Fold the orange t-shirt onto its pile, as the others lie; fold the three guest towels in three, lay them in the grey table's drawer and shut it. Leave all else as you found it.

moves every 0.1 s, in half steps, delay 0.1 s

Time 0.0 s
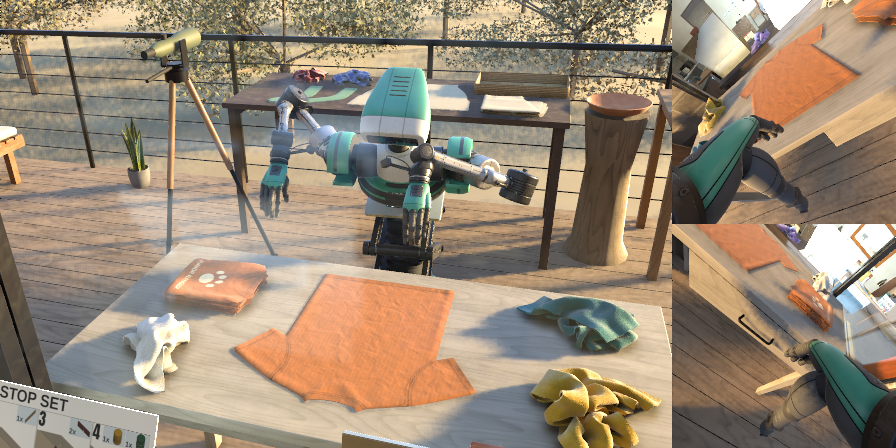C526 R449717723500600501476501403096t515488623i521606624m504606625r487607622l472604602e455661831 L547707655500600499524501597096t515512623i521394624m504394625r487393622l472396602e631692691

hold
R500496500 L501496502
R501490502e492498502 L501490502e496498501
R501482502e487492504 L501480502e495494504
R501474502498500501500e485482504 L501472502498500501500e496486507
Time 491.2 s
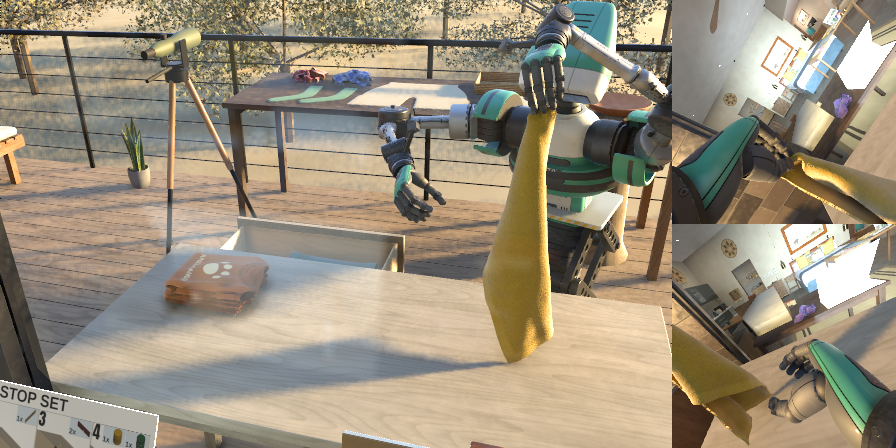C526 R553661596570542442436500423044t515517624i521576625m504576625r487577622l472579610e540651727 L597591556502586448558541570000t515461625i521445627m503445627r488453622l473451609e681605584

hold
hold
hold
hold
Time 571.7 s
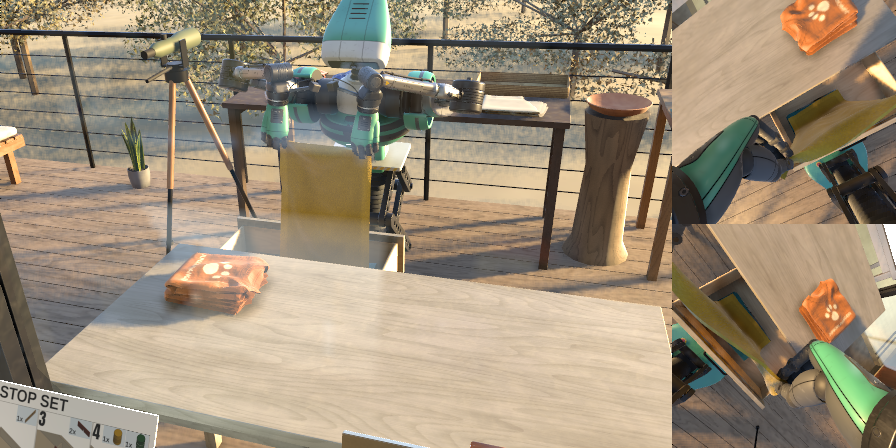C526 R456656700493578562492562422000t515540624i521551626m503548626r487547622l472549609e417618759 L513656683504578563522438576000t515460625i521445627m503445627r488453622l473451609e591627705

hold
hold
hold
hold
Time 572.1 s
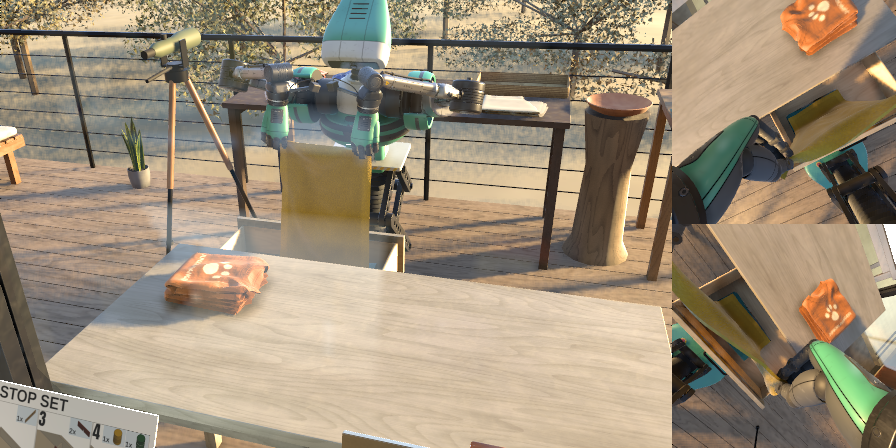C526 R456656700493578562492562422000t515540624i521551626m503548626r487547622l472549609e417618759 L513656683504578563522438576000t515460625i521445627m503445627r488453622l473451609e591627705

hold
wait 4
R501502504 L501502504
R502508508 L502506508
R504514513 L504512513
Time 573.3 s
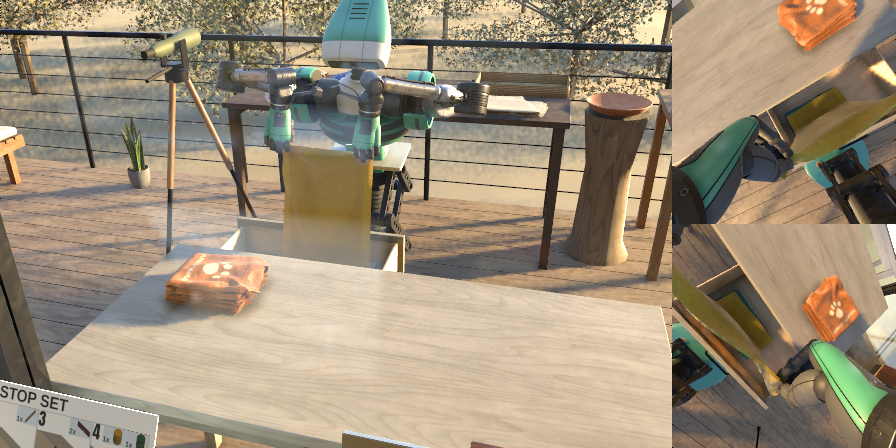C526 R458661705493579562491561421000t515540624i521551626m503548626r487547622l472549609e414619762 L514660688504579562523439576000t515460625i521445627m503445627r488453622l473451609e595629706

R509528529498500501500 L509528529
R509528529 L509528529
R509528529498500501500 L509528529498500501500
R508528527 L511528528
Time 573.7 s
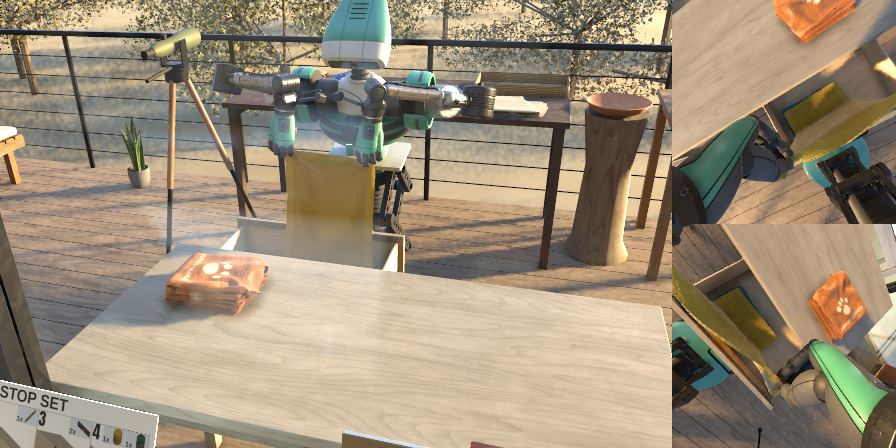C526 R460667711493579561491560420000t515540624i521551626m503548626r487547622l472549609e410622765 L516667694504579561523440577000t515460625i521445627m503445627r488453622l473451609e600631707

R508526525 L508526527
R507522521 L507522521
R506518519498500501500e493500511 L505518517e513500507
R504514513 L504512513498500501500
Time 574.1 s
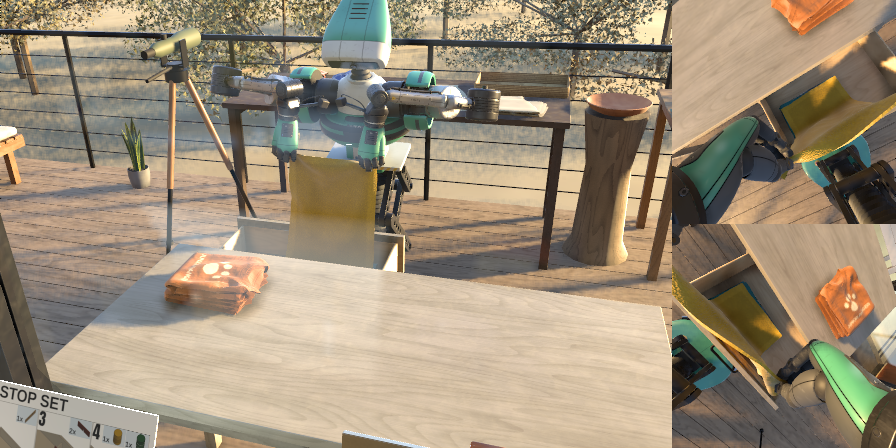C526 R461672716493580560491560420000t515540624i521551626m503548626r487547622l472549609e407624767 L518672699503580560523441577000t515460625i521445627m503445627r488453622l473451609e604634708

R503508510 L504506511
L502504506
hold
hold
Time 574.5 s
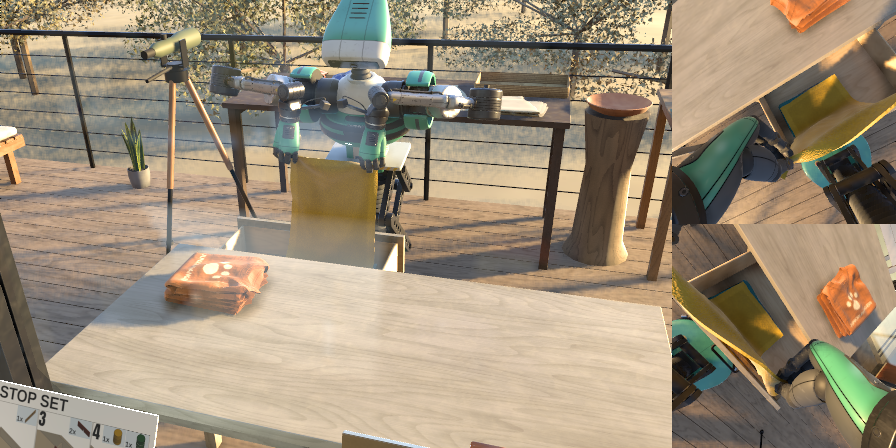C526 R462674717492580559491559420000t515540624i521551626m503548626r487547622l472549609e407624768 L518674700503580560523441578000t515460625i521445627m503445627r488453622l473451609e605634709

hold
hold
hold
hold
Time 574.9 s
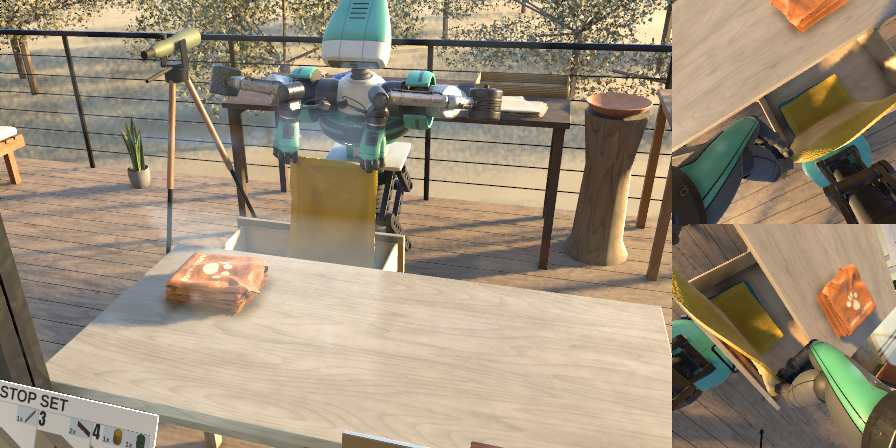C526 R462674717492580560491559420000t515540624i521551626m503548626r487547622l472549609e407624768 L518674700503580560523441578000t515460625i521445627m503445627r488453622l473451609e605634709

hold
hold
hold
hold
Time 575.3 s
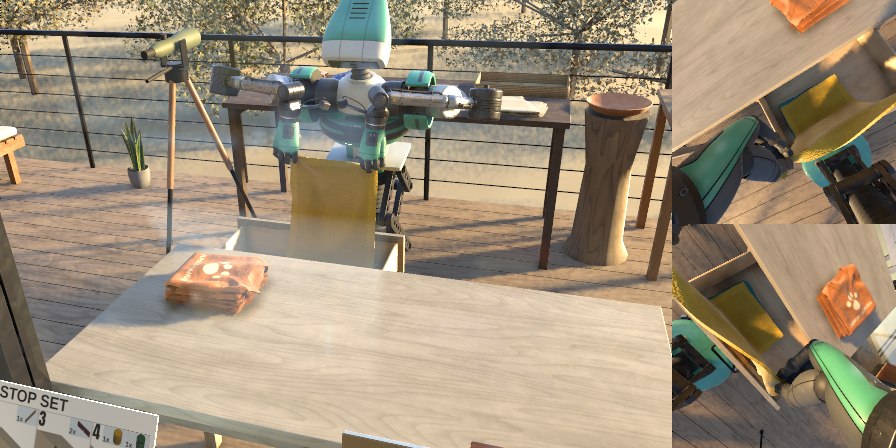C526 R462674717492580560491559420000t515540624i521551626m503548626r487547622l472549609e407624768 L518674700503580560523441578000t515460625i521445627m503445627r488453622l473451609e605634709

R499504498498502501500 L499502498
R498508494 L498506494496500501500
R496512489496500499500 L496512489494500502500
R495514483492500500500 L495516485492500502500
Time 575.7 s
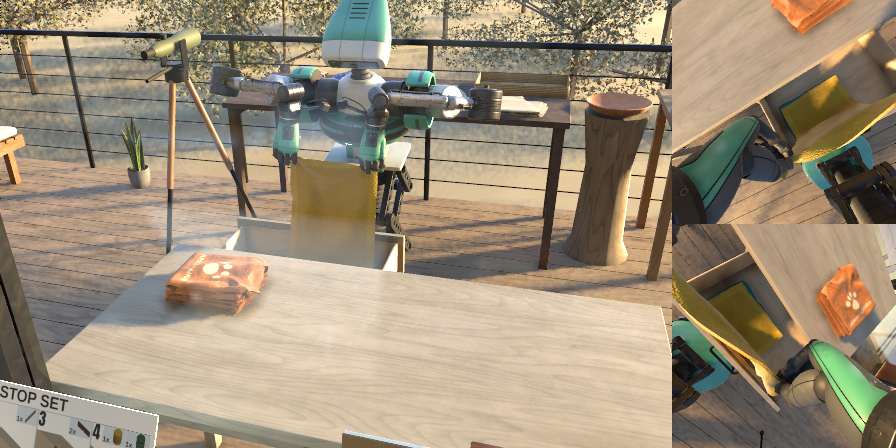C526 R461675716493581558490557419000t515540624i521551626m503548626r487547622l472549609e406624768 L518675699503582558524443579000t515460625i521445627m503445627r488453622l473451609e605634709

R492520480490502501500 L494522481492500502500
R491526478489502499500 L493524477489500504500
R490530474487502500500 L492528473487500504500
R489530472485502500500 L490532469487500504500
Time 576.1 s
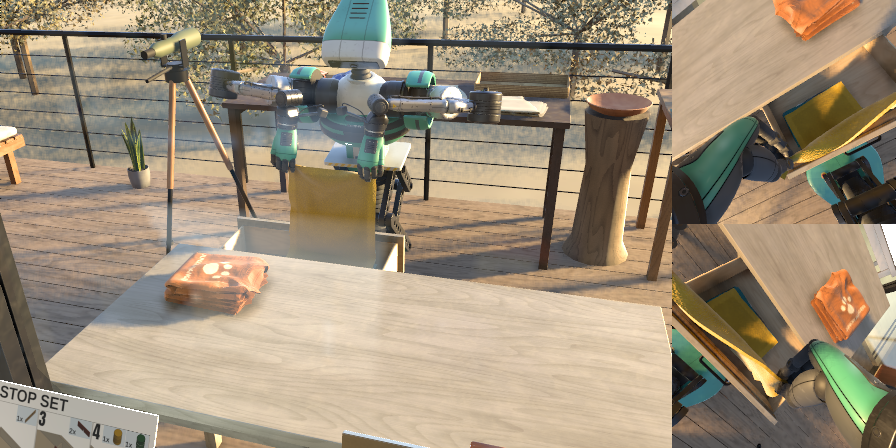C526 R459681710493585551489551414000t515540624i521551626m503548626r487547622l472549609e406627768 L516681694501586552525450583000t515460625i521445627m503445627r488453622l473451609e605636709

R490532469484502501500 L490534469487500504500
R490532469484502501500 L490532469485500505500
R489532470485502500500e499508498 L489532470485500505500
R489532470485502500500 L489534470485500505500
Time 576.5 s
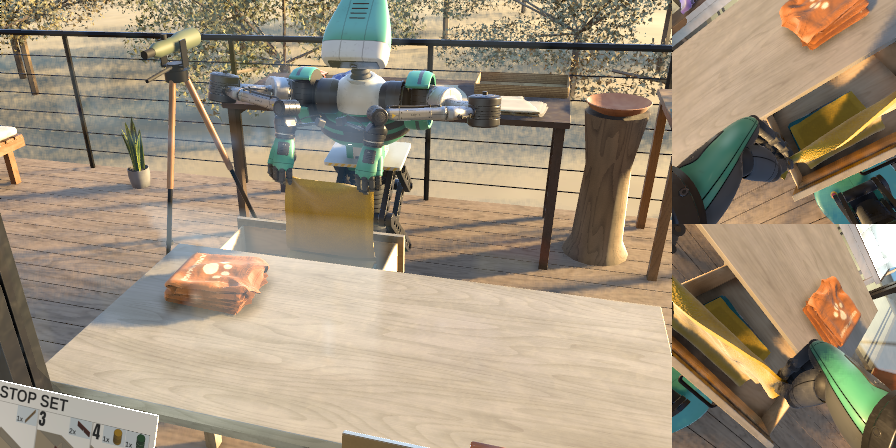C526 R457688703494591542487541410000t515540624i521551626m503548626r487547622l472549609e405629768 L514688687498591542526459588000t515460625i521445627m503445627r488453622l473451609e605639708

R489532470484502501500 L490534469487500504500e495504497
R489532470484504501500 L490532469487500504500e495504497
R489532470484504501500 L490532469485500505500
R489534470485502500500 L491536471485500505500
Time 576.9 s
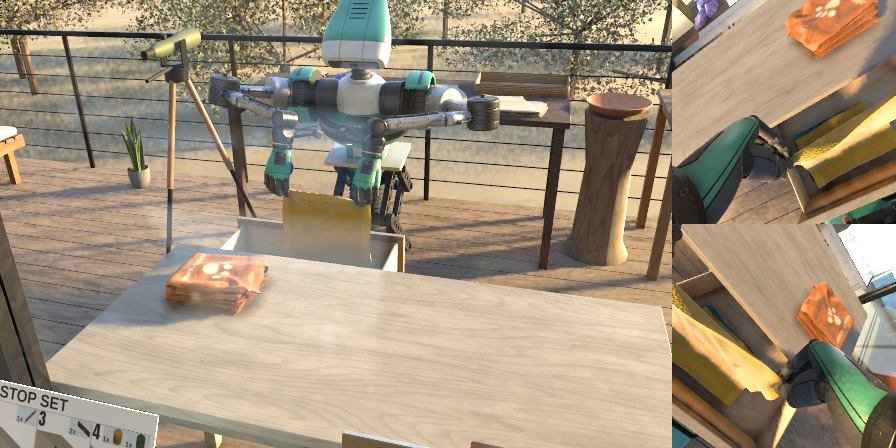C526 R455695697494594533485532406000t515540624i521551626m503548626r487547622l472549609e404631768 L512695680496594535528468591000t515460625i521445627m503445627r488453622l473451609e604640708

R490532469485502500500 L490534469485500505500
R490534469484502501500 L490534469485498505500
R489532470484502503500 L491532471487498504500
R490530474486502502500 L490530474487500504500
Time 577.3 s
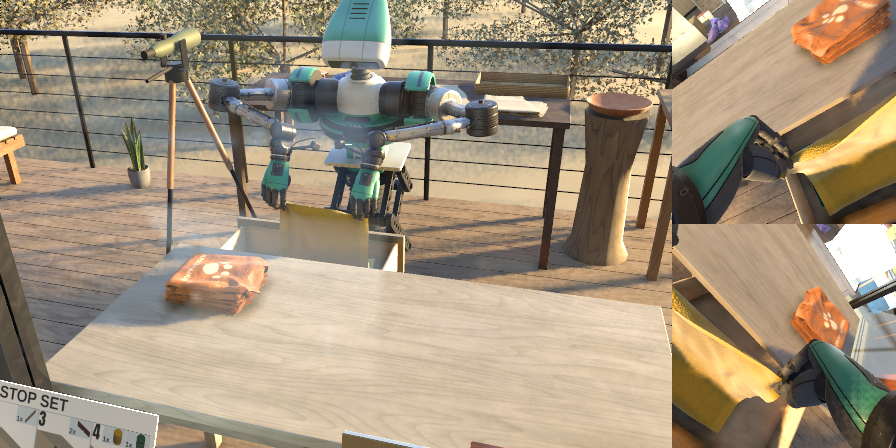C526 R452703689493597521483520403000t515540624i521551626m503548626r487547622l472549609e404636767 L509703672493597523528480594000t515460625i521445627m503445627r488453622l473451609e603644707

R492526475487502500500 L490526476487500504500
R493524479487502500500 L493524479489500504500
R493520483490502501500 L495520483492500502500
R493516485492502500500e501502497 L496516487492500502500
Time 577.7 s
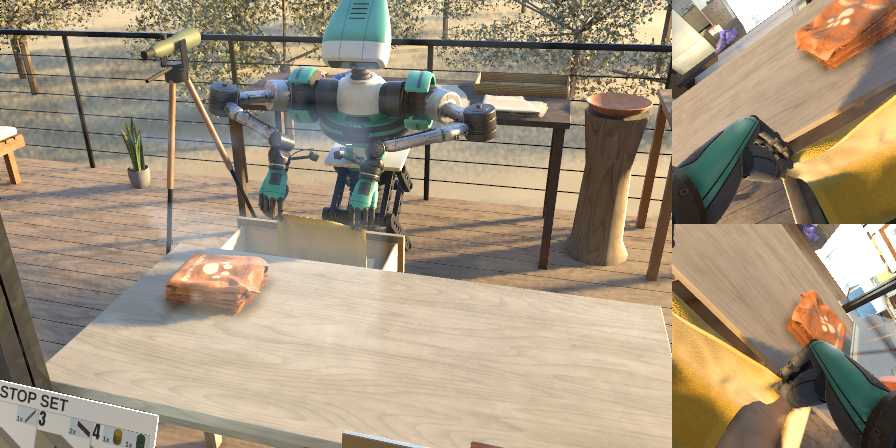C526 R451708684493599513482512402000t515540624i521551626m503548626r487547622l472549609e404639766 L507709667490598516529488595000t515460625i521445627m503445627r488453622l473451609e602647706

R496512489 L497512490
R500506492496500499500 L498506492496500501500
L499502496
R498500501498500501500 L499500498498500501500
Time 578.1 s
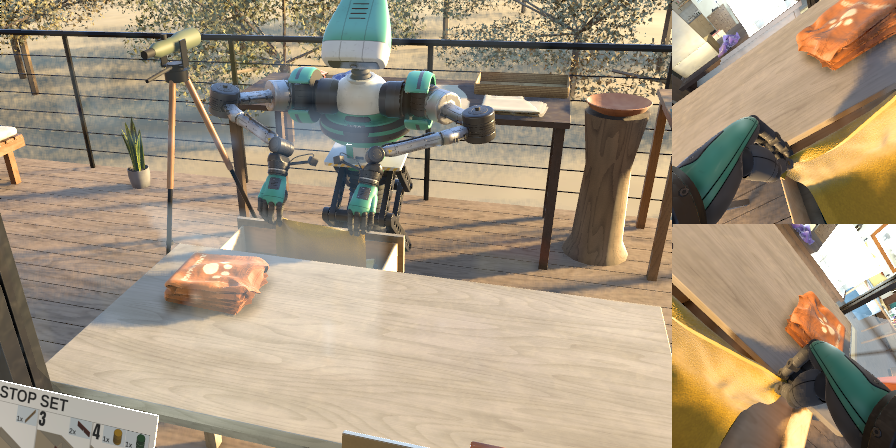C526 R450710682493599510482509402000t515540624i521551626m503548626r487547622l472549609e404639765 L507710665490599513529491595000t515460625i521445627m503445627r488453622l473451609e601648706

L500500500
hold
hold
hold
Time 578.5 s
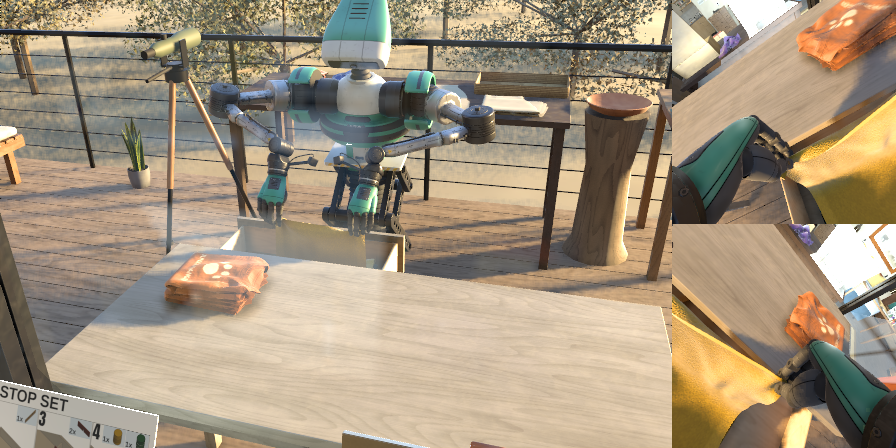C526 R450710682493599510482509402000t515540624i521551626m503548626r487547622l472549609e404639765 L507711665489599512529491595000t515460625i521445627m503445627r488453622l473451609e601648706

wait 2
R499500498 L499498498
R498500494498500501500 L498498494498500501500
R497500490496502501500 L496498489
R496498487 L495500485496500501500
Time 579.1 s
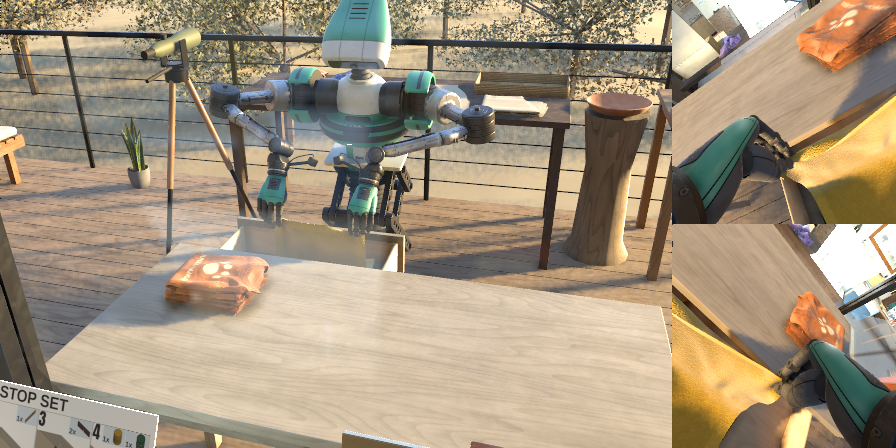C526 R450711682493599510482508402000t515540624i521551626m503548626r487547622l472549609e404639765 L507710665489599512529492595000t515460625i521445627m503445627r488453622l473451609e601648706

R495498485496502499500 L493498483496502501500
R495500485496502499500 L493498483496502501500
R496500487496502501500 L495498483496502501500e495494497
R496500489496500501500 L495500485496500501500
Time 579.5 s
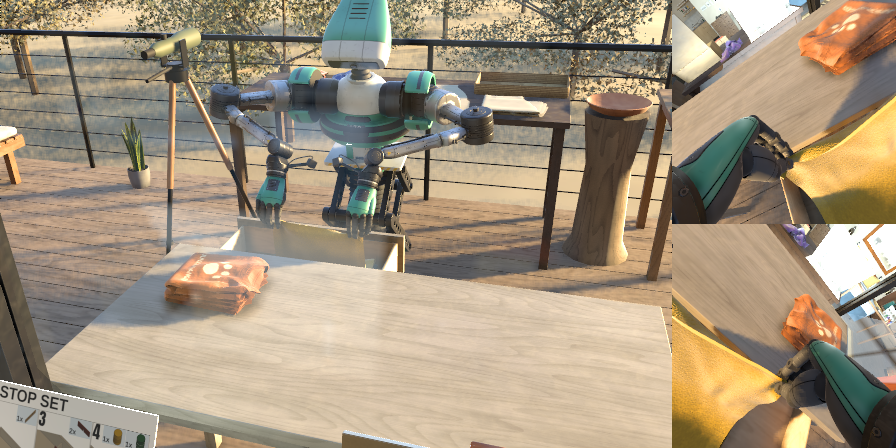C526 R449711678493599507480506402000t515540624i521551626m503548626r487547622l472549609e405640764 L505710661489599510530494595000t515460625i521445627m503445627r488453622l473451609e600648705

R497500490496500501500 L496498489496500501500
L498498494
R499500498 L499498498
hold
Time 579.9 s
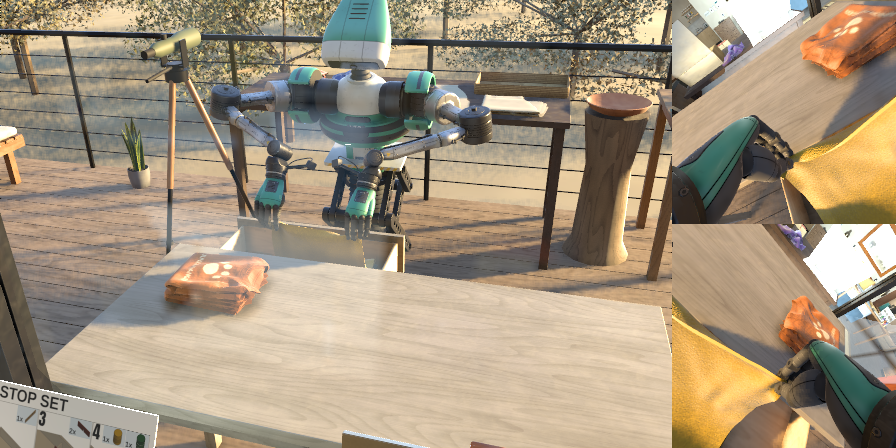C526 R448711676492600505480503402000t515540624i521551626m503548626r487547622l472549609e405640764 L504710658488599508530496595000t515460625i521445627m503445627r488453622l473451609e599648705

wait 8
R500498500500502500500 L499500496500502500500
R500500500500504500500 L497500490500504500500
R501502502500506500500 L494500487500506500500
R499502503500506500500 L491500486499506498500
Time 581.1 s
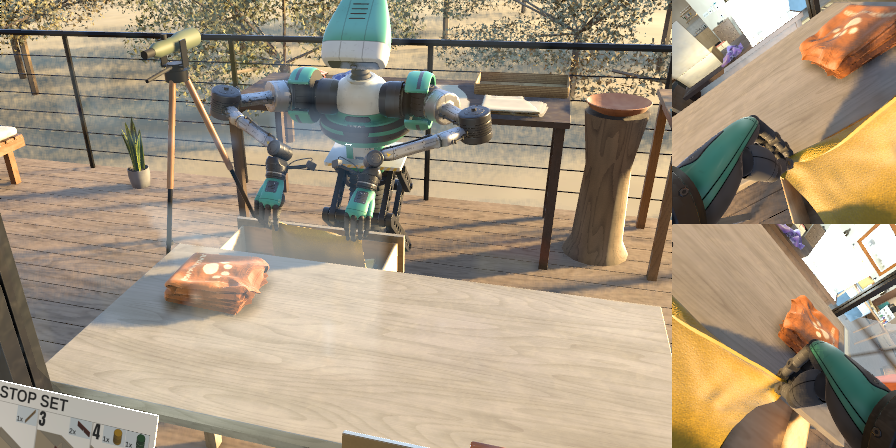C526 R448711676492600505478503403000t515540624i521551626m503548626r487547622l472549609e406641763 L504710657488599508532496595000t515460625i521445627m503445627r488453622l473451609e598648704

R497504503500508500500 L491502486499508498500
R497506503500510500500 L495504489497508499500
R499508503500510500500 L497506499
R501508504500510500500 L503508510500500500500
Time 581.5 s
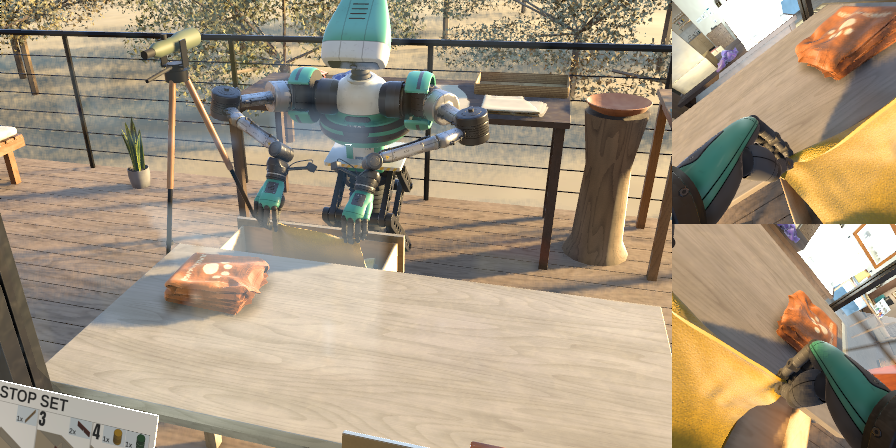C526 R448712677493600506472504404000t515540624i521551626m503548626r487547622l472549609e406641762 L503711655490599508537497593000t515460625i521445627m503445627r488453622l473451609e596648704

R504510513500504500500 L507512521502496499500
R507514521502496499500 L511514528502496499500
R508516525502494499500e493498511 L510514532502496499500
R508516525502494499500 L511516530502496499500
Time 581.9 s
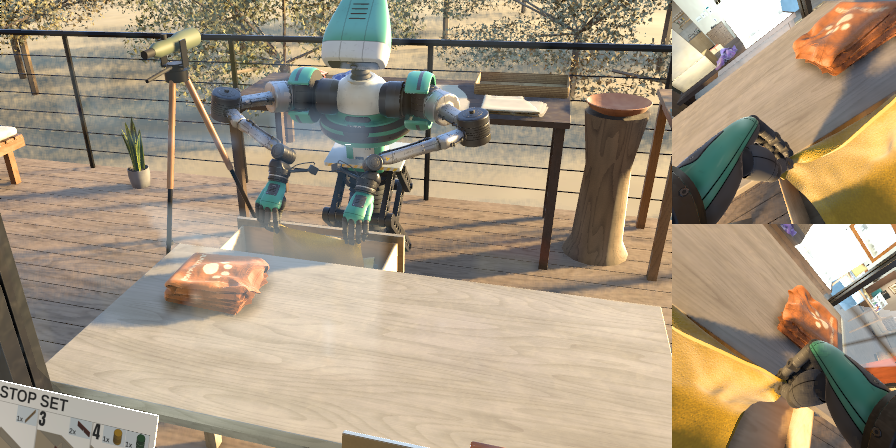C526 R449714679493600507470504405000t515540624i521551626m503548626r487547622l472549609e406642763 L504714658490599508535496593000t515460625i521445627m503445627r488453622l473451609e598649704

R507516523503494497500 L509518529502496499500
R507520521503496495500 L508518525504496499500
R507520521503498495500 L507518523504498499500
R505520522503498495500 L508520520504498499500
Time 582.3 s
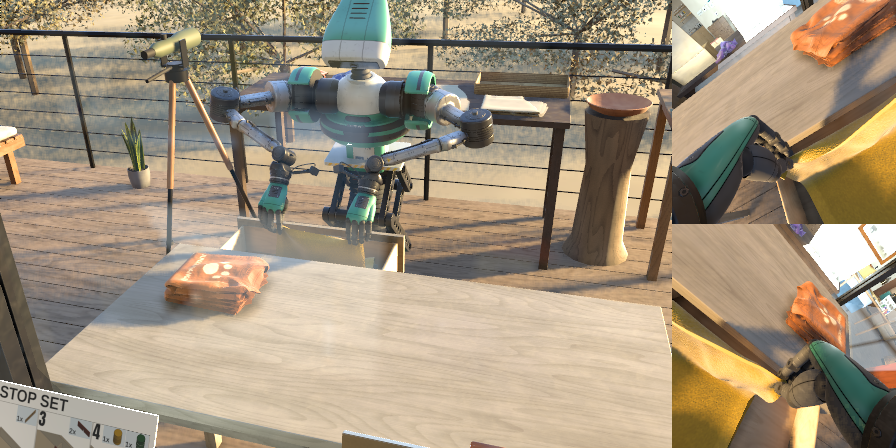C526 R450719685495600508474507404000t515540624i521551626m503548626r487547622l472549609e404643766 L506718665490599510532494594000t515460625i521445627m503445627r488453622l473451609e600651705

R506518519503498497500 L507520523504498499500e503500501
R506518519 L507520523503498497500
R506520519501500497500 L507520521
R506522519501500497500 L507520521502500499500
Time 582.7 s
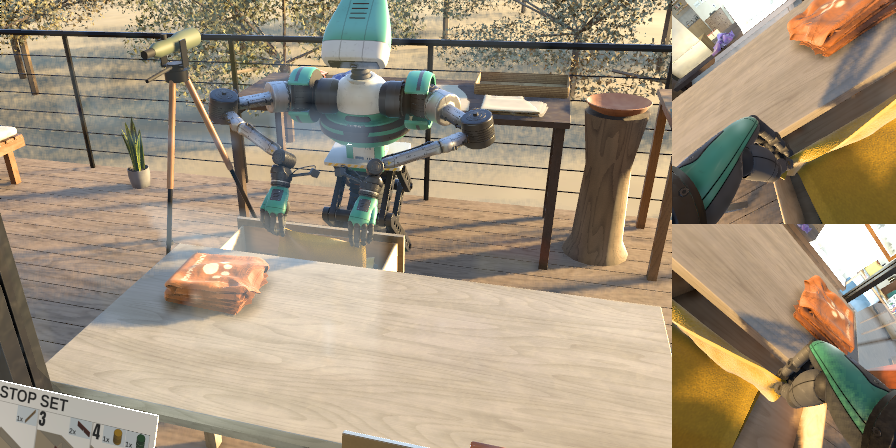C526 R452723689497599510476509403000t515540624i521551626m503548626r487547622l472549609e403645767 L508722670491599512531491595000t515460625i521445627m503445627r488453622l473451609e601652706

R506520519502498499500 L507520521502500499500
R508520519502498499500 L507520521501500497500
R508520519504500499500 L507520521503498497500
R506520519 L507520521
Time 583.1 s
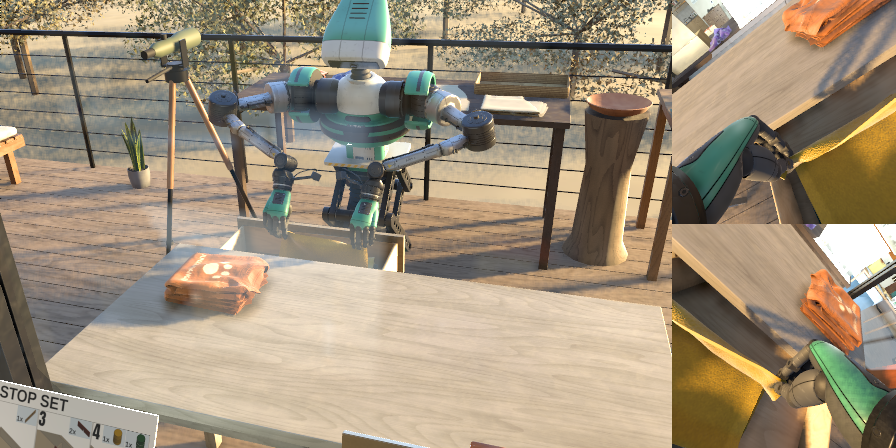C526 R453727692498599511476510403000t515540624i521551626m503548626r487547622l472549609e402647768 L509726674492599513531490595000t515460625i521445627m503445627r488453622l473451609e602653706

R506520519502500499500 L507522521501500497500
R506520519504500499500e500502500 L507522521501500497500
R506520519e501500497 L507520521503500497500
R506518519504498499500 L508520520
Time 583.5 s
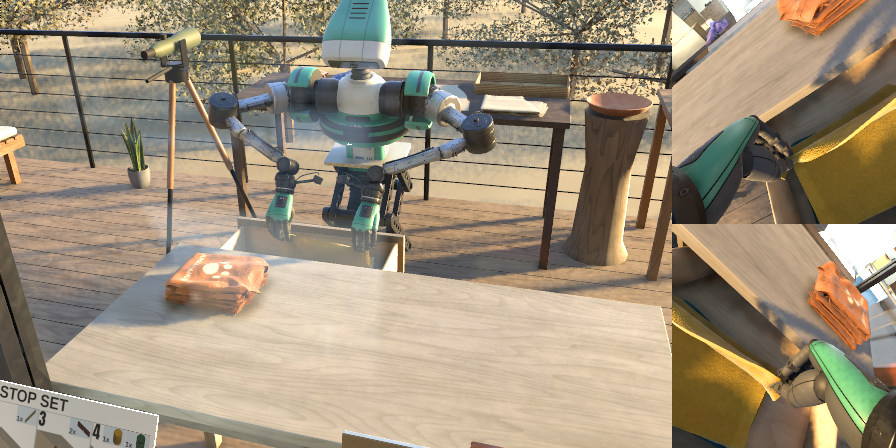C526 R454732697498599514476513404000t515540624i521551626m503548626r487547622l472549609e402648768 L510731678494599514530488595000t515460625i521445627m503445627r488453622l473451609e602655707

R507520521 L508520520503500497500
R506518519504500499500 L507518521503500497500
R506520519504500499500 L505520522503500497500
R508520519504500499500 L507520521503500497500e496502499
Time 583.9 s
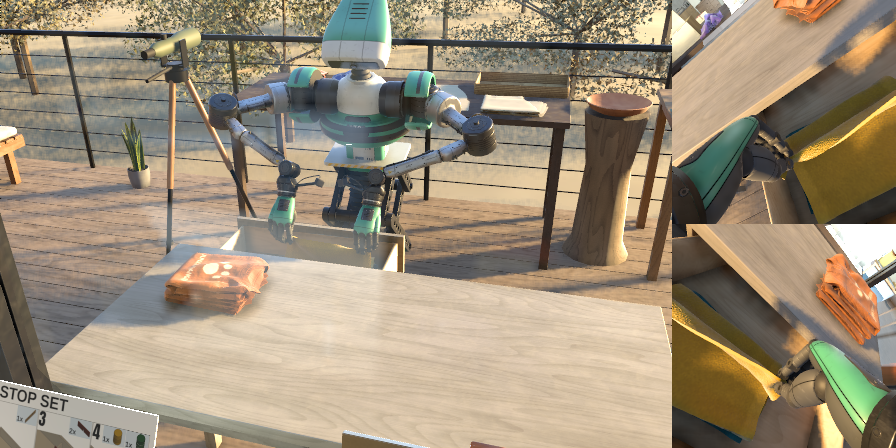C526 R456736701499599517477516404000t515540624i521551626m503548626r487547622l472549609e402650768 L512736683496598517529485594000t515460625i521445627m503445627r488453622l473451609e602658707

R508520519504500501500 L507520521503500497500
R506520519504500501500 L507520521503500497500
R505520517504500499500 L507522521503500497500
R505518517503500497500 L506520519503500497500
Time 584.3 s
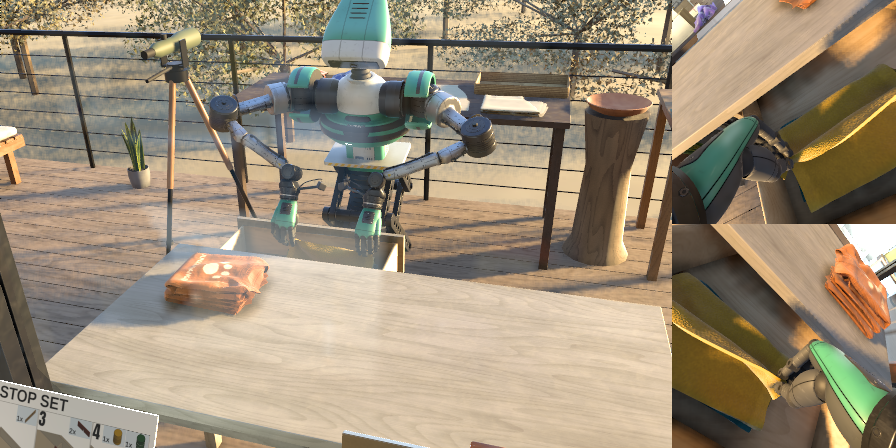C526 R457741705499598519477519404000t515540624i521551626m503548626r487547622l472549609e402652768 L513741688498598520529482594000t515460625i521445627m503445627r488453622l473451609e602659707

R505518515 L505518517503500497500
R504518513501500497500 L505518515504500499500
R504516511503500497500 L504516513504500499500
R504514511503500497500 L504516513
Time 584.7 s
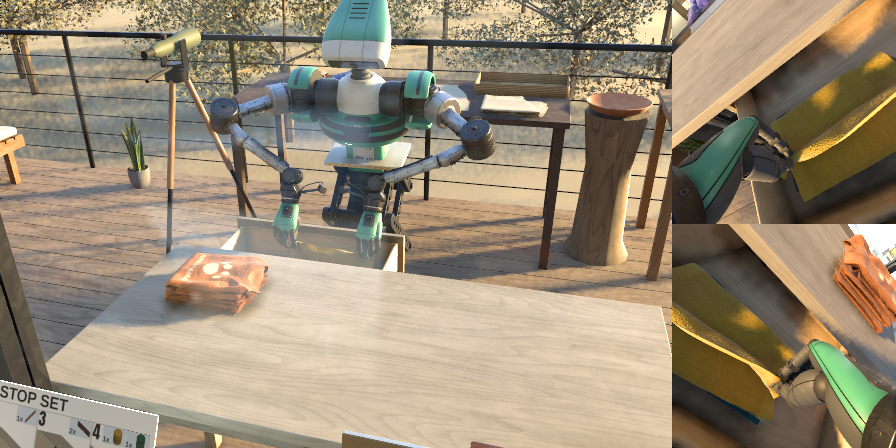C526 R458745709501598521478521405000t515540624i521551626m503548626r487547622l472549609e402654769 L514745691500598522529479593000t515460625i521445627m503445627r488453622l473451609e601661707

R504512511 L504514511501500497500
R503512510501500497500 L504512511
R500512508 L503510510502500499500
R500510508 L502510508502500499500
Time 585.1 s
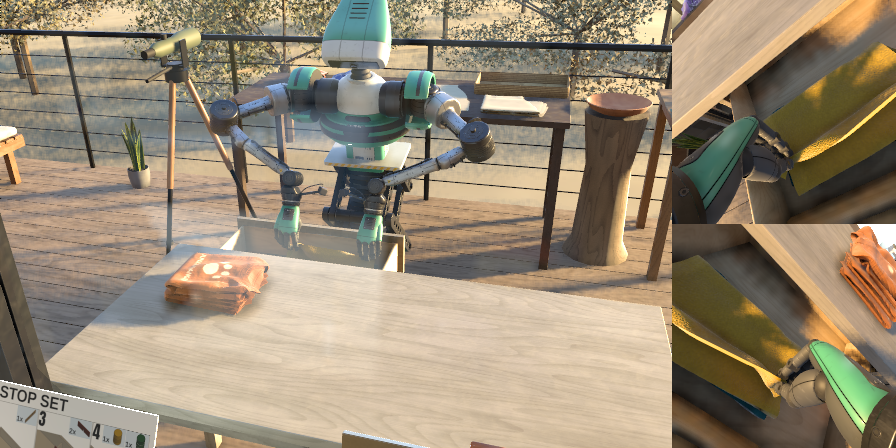C526 R459747710503597522478522405000t515540624i521551626m503548626r487547622l472549609e402655769 L515747693501597523528478593000t515460625i521445627m503445627r488453622l473451609e601662707

R502508508502500499500 L502508506502500499500
R502506506 L502508506502500499500
R501506504501502497500 L502506506
R501504504 L501504504
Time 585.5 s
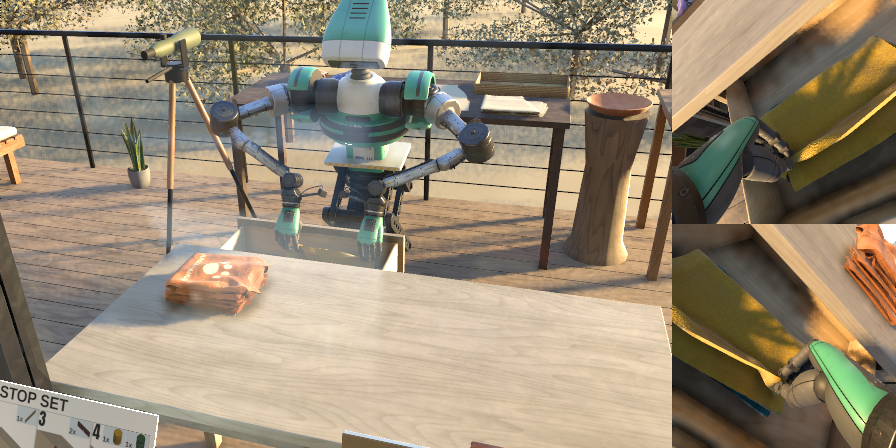C526 R459749712503597524478524405000t515540624i521551626m503548626r487547622l472549609e402656770 L516750695501597524528476593000t515460625i521445627m503445627r488453622l473451609e601663708

R501500502500500500500
hold
hold
R500500500
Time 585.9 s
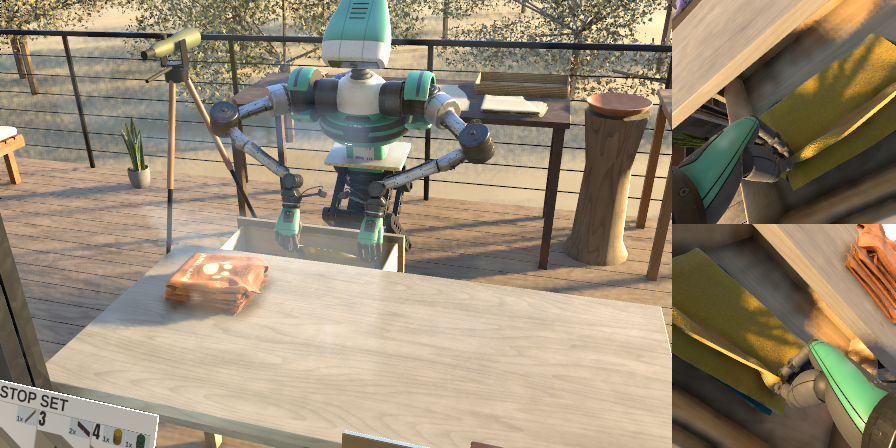C526 R459750712504597524478524405000t515540624i521551626m503548626r487547622l472549609e402656770 L516750695501597524528476593000t515460625i521445627m503445627r488453622l473451609e601663708

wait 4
R500500500
hold
hold
R501500504502502499500t506537479 L501500502503502497500t506459477
R500500508504506499500t504527486i498483492m502495495r500504500l500504501 L501500502505504496500t504470485i499518492m502509495r500495500l499496501
R502500508508504498500t501506496i499500498m501508499r500511501l499510501 L501500502508502498500t502493496i500503497m501498498r499487500l498489501
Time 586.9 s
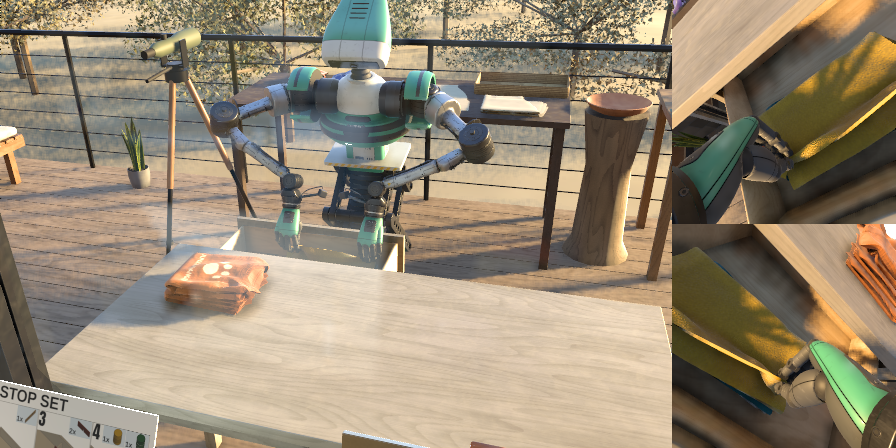C526 R460750713504597524477525406000t515540624i521551626m503548626r487547622l472549609e402657770 L516750695503597526529475592000t515460625i521445627m503445627r488453622l473451609e601663707

R502502508510502497500t500490500i500512500m500516501r500515501l499515501e503492491 L501502504508500498500t500509499i499489500m501491498r500485500l499486500
R502500506510500497500t500487501i500512499m501513499r501510500l501514499 L502502508510500497500t499512500i498490499m500491499r501491499l500486500e492492494
R502500508512500498500t501485502i500512499m501510500r500508499l501509499 L503500510513500496500t500513501i499491499m500492500r501492500l501492499
R503498510514500498500t500494501i500505500m501503500 L503498510513500496500t500506500i500497499m500497500l501496500
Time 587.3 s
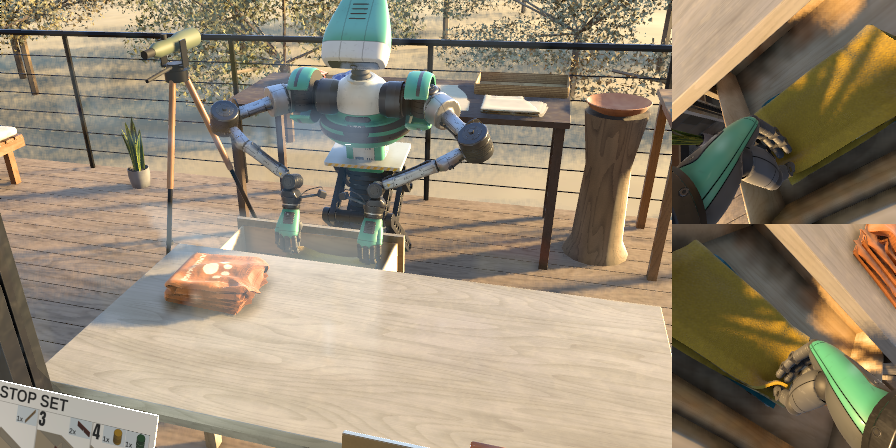C526 R460750715507594532476533409020t515529624i521564625m504564625r488562622l472566609e403655768 L516750697505594533529467590020t515470624i521435625m504435625r488438621l472434609e599662706

R504498511513500496500i500501500m500501500 L504500511513500494500t500501500
R504498511513500496500t500501500 L504498511513500494500i500501500m500501500
R504498511513500496500t500501500i500499500 L504496511513500496500
R504496511511500496500 L504496511511500496500
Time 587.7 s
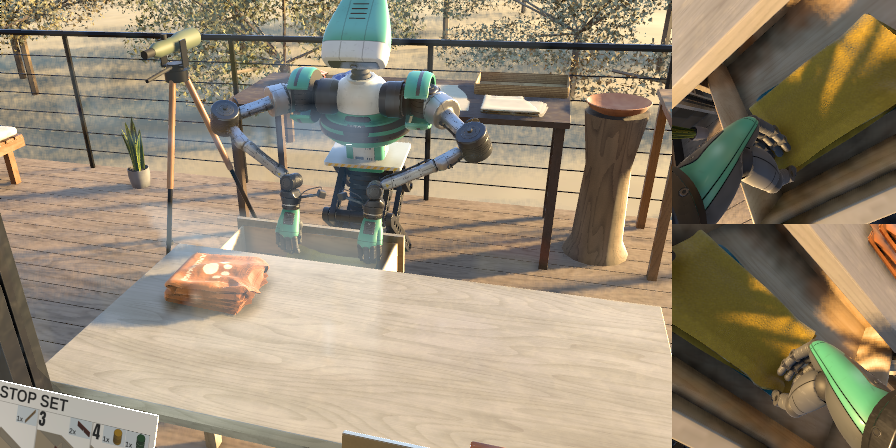C526 R461750717509591541477542412022t515528624i521566625m504565625r487565621l472568609e403655767 L517750700508591541527458587022t515472624i521435625m504435625r488434622l473433610e599661706

R504494511510500497500 L504494511510500497500
R504494511508500500500 L504492511508500498500
R504492511506500500500 L505490511506500498500
R505486509 L505486509
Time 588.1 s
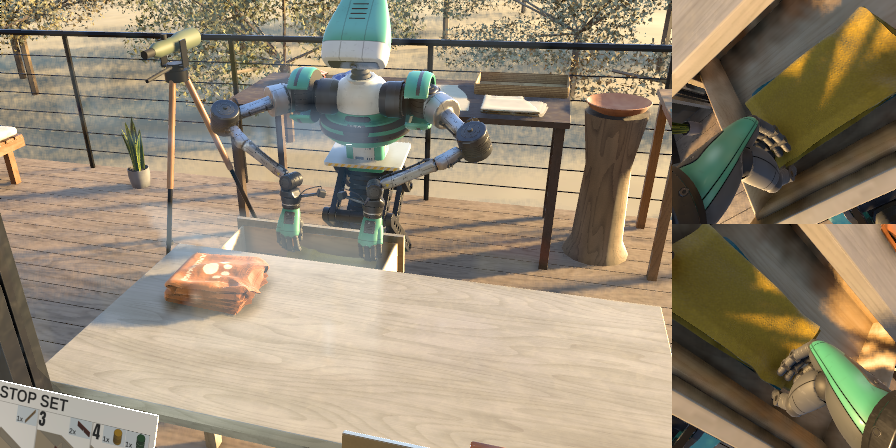C526 R462749720510588547478548415021t515528624i521565625m504565625r487565621l472568609e403654767 L518749702510588547526452584021t515471624i521435625m504435625r488434622l473433610e599661706

R502482508 L503482510
R502476508498500501500 L500476508498500501500
R502468506496500501500 L501470504496500501500
R500460500494500500500 L500462500494500502500
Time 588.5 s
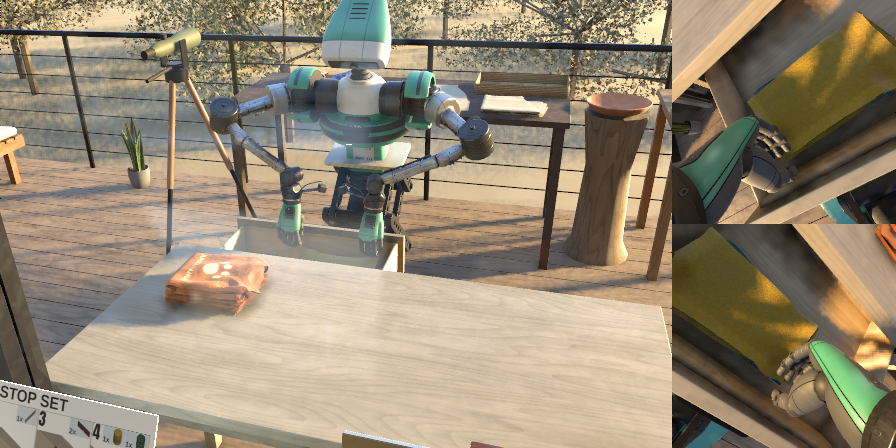C526 R462745722510588546478547415021t515528624i521565625m504565625r487565621l472568609e402653768 L518744704510588547527452584021t515471624i521435625m504435625r488434622l473433610e600660706

R499456498492500500500 L499456498492500502500
R499452496489500504500e492476515 L498452494489500504500e513476502
R498448492485500505500e492474515 L498450492485500505500e514474504
R497448490483500505500e491478518 L495448491483500505500e514476504
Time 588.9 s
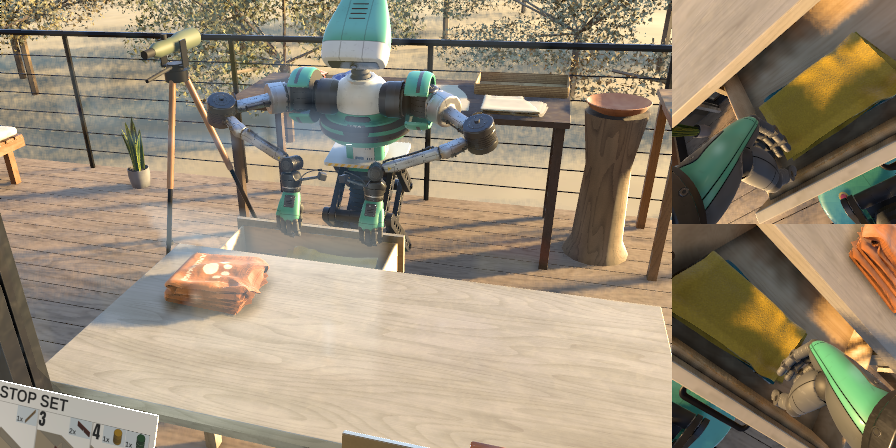C526 R462734720508592538477539411021t515528624i521565625m504565625r487565621l472568609e400648773 L518734702507592539528461588021t515471624i521435625m504435625r488434622l473433610e604654707

R496448489481500506500e489482520 L495448489483500505500
R496450489482500503500e495484516 L496450487483500505500
R496452489482500503500 L496452487483500505500
R496458489485500505500 L496456487483500505500
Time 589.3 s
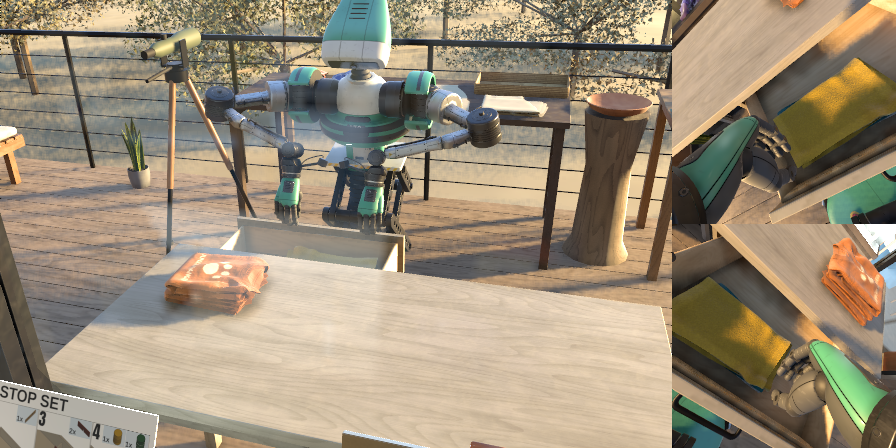C526 R461724718506596527475527407021t515528624i521565625m504565625r487565621l472568609e398645776 L517724700504596528529472592021t515471624i521435625m504435625r488434622l473433610e606651708

R496462489487500504500 L496464489485500505500
R497470490489500504500 L497472490489500504500
R498478492490500503500 L498478492490500503500
R499486496492500502500 L497486497494502502500
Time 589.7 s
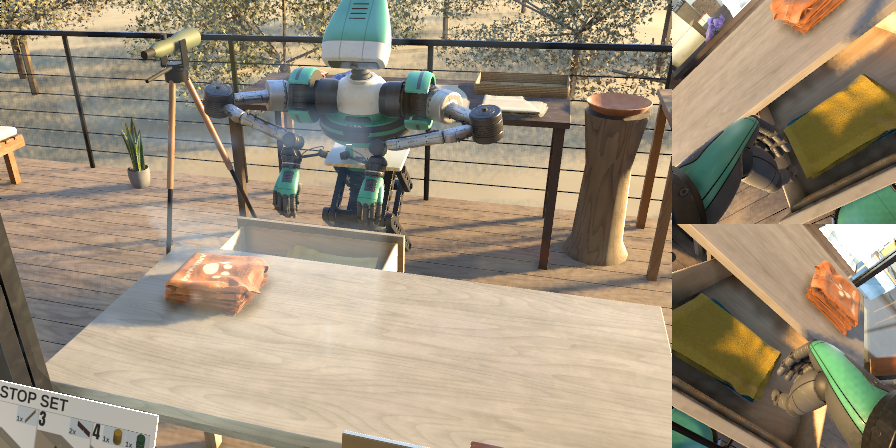C526 R460717715502599516475516405021t515528624i521565625m504565625r487565621l472568609e397643779 L516717697501599517530484594021t515471624i521435625m504435625r488434622l473433610e608649709

R499492498 L499492498496500501500
R499496498498500501500 L499496498
hold
hold
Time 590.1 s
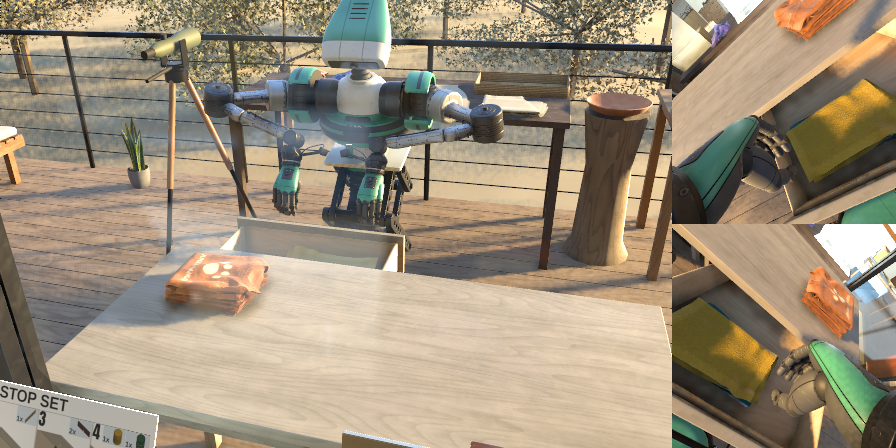C526 R460716714502599514475514404021t515528624i521565625m504565625r487565621l472568609e397642779 L516716696500599515530485594021t515471624i521435625m504435625r488434622l473433610e608648709

hold
B496500500
B485500500
R501498504 L501498504 B469501500
B455501500
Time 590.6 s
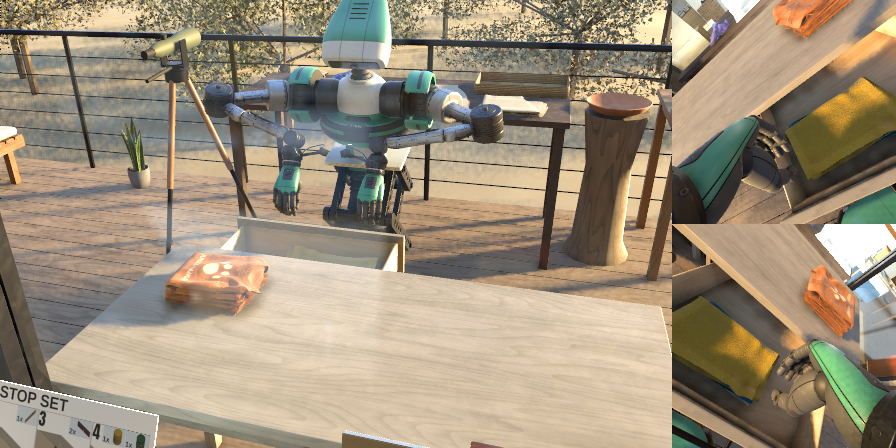C526 R461716719502599515475515404021t515528624i521565625m504565625r487565621l472568609e399642785 L517717701500599516530484594021t515471624i521435625m504435625r488434622l473433610e610648715

B446501501
B444500501
B448500501
B459501500
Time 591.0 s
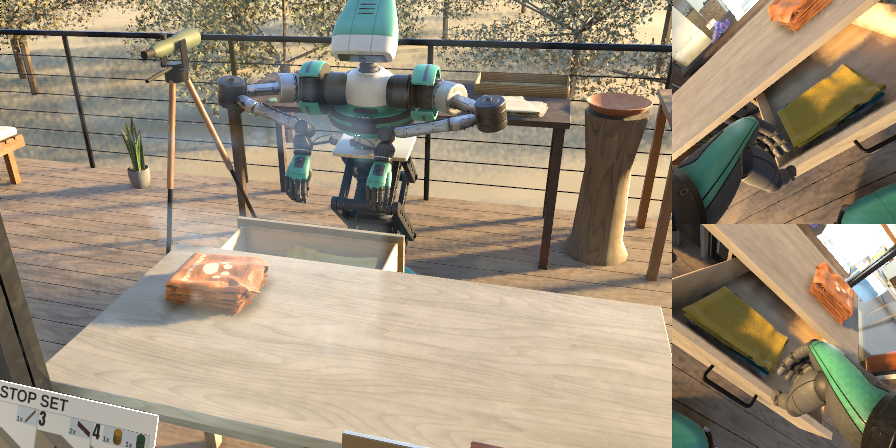C526 R469715743502599514475514404021t515528624i521565625m504565625r487565621l472568609e406642807 L525715725500599515529486594021t515471624i521435625m504435625r488434622l473433610e617648737

B473501500
B489500500
hold
hold
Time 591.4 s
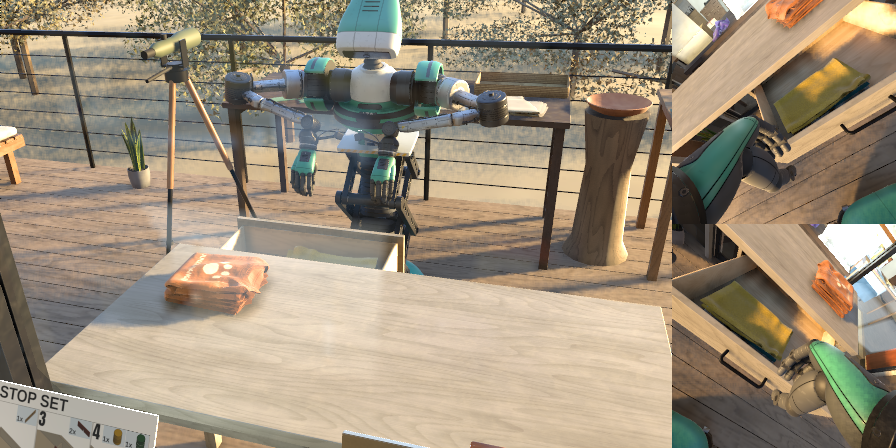C526 R472715750501599513475513404021t515528624i521565625m504565625r487565621l472568609e408642814 L528715732500599515529486595021t515471624i521435625m504435625r488434622l473433610e620648744

hold
hold
hold
hold
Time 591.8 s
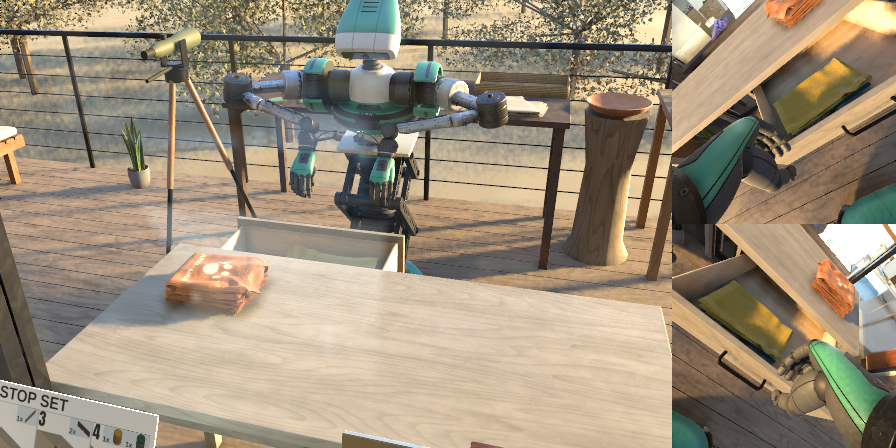C526 R471715749502599514475514404021t515528624i521565625m504565625r487565621l472568609e408642813 L527716731500599515529485594021t515471624i521435625m504435625r488434622l473433610e619648744

hold
hold
hold
R497506505498500501500
